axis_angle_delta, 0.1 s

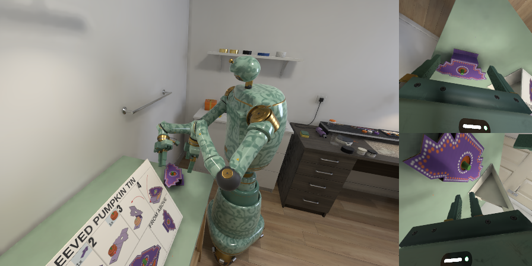R 538 158 95, 1 77 -64, -63 50 59, 19. L 400 171 106, 21 0 -98, -2 100 0, 110. Base. Camera 467 942 657, -13 -89 -43, -99 11 7

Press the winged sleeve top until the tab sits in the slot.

right position: 0.4 -2.4 2.7; rotation: 0.12 0.54 0.83 0.2
left position: 0.0 0.0 0.0
base: 0.0 0.0 0.0
